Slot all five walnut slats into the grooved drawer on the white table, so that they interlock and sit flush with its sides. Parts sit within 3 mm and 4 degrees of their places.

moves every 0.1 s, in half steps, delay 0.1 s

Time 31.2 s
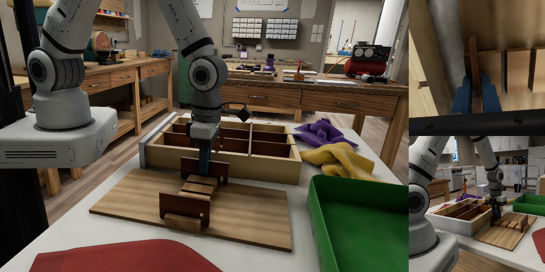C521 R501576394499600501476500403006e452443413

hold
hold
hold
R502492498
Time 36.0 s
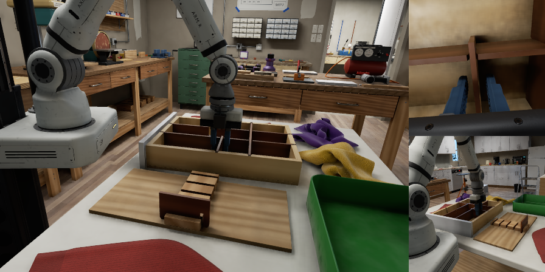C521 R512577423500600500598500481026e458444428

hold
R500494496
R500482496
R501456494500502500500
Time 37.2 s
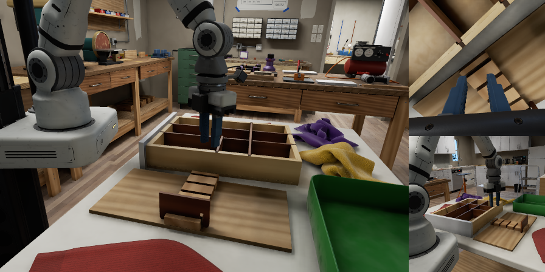C521 R501559389500600501554501416026e442437415

R464516369500590502500
R465520373498584502500
R466526383498578502500
R475524408500562500500
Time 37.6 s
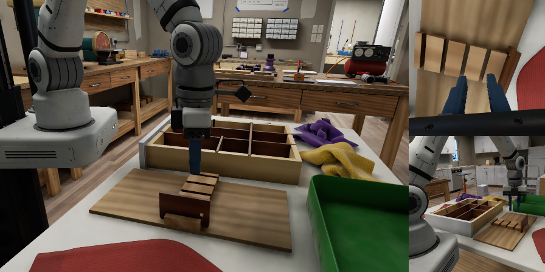C521 R493562362499600501494501400026e442441401

R487518444500538500500
R495512473498518500500
hold
hold
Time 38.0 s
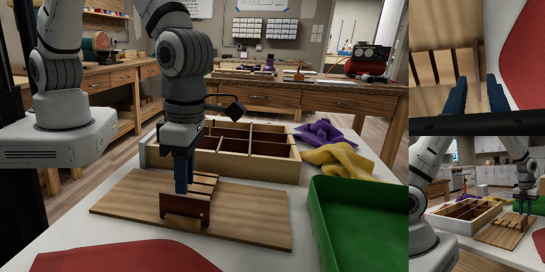C521 R491564355500600501476501403026e442443397

R502504496500500502500
hold
R502504498
R502514498
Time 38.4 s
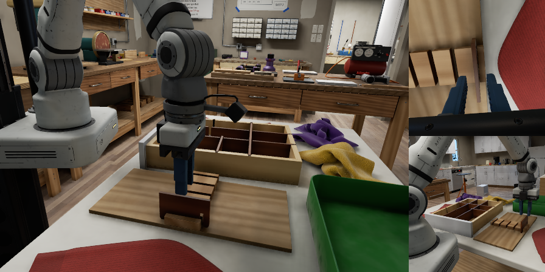C521 R491564355499600500476500403026e442443397

R502532498
R502548498
R502554498
R502546498500500500474
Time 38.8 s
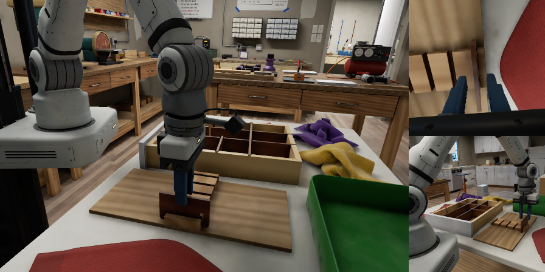C521 R491573355499600501476500403026e445447394

R502530498
R502516498
R502508498
hold
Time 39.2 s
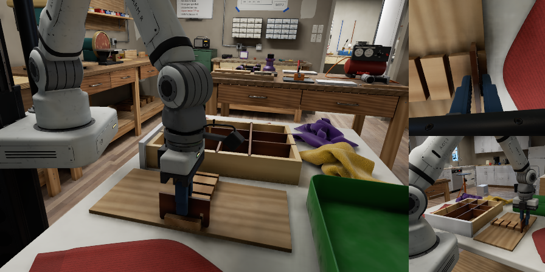C521 R491576355499600500476500403006e447449393

hold
hold
hold
R502492498
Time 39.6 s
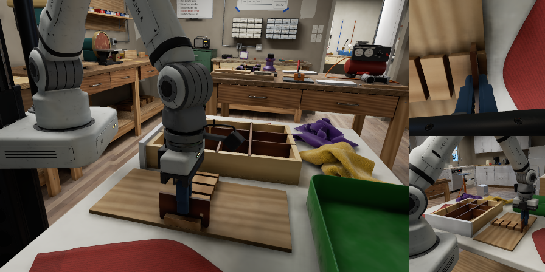C521 R491576355499600500476500403005e447449393

R502472498
R502434498
R504406502
R506402519500508500500
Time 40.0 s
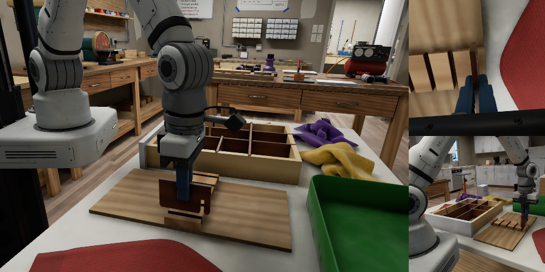C521 R491563355500600500476500403005e441442398

R509420541502518500500
R513454574502530500500
R518484601502540500500
R522500616500544500500
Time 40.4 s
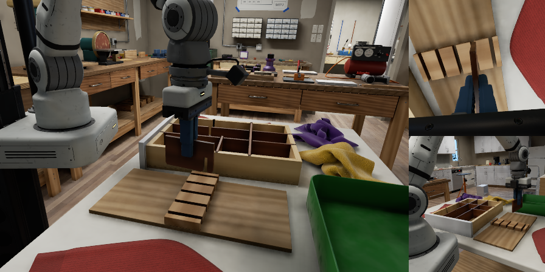C521 R493551370500600500456500410005e436435409

R522504619502546500500
R522504621502548500500
R522504621502548498500
R522504621502548498500
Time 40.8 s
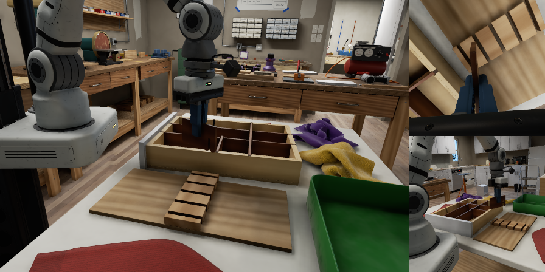C521 R497551396500600500428499431005e434432421

R522504621502548500500
R522502621502548500500
R521502623502548500500
R521504623502548498500
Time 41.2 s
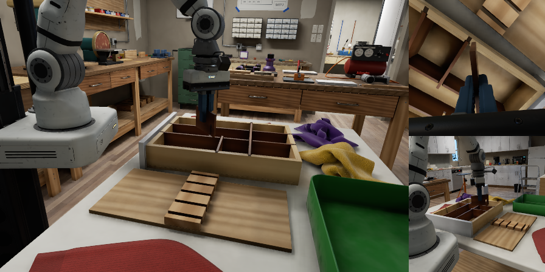C521 R501551423499600499408499460005e434431431

R522506621502548498500
R522512621504548500500
R522518621504548500500
R522526614502544500500
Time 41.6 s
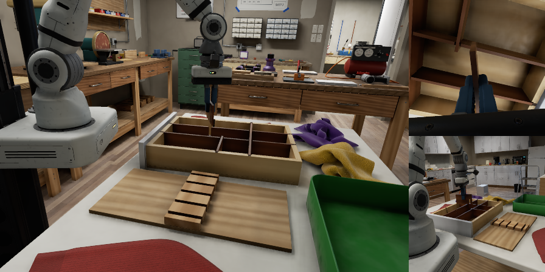C521 R505553449499600499400499495005e438432441

R518528601502538500500
R514522568502526500500
R508514535502516500500
R505508513
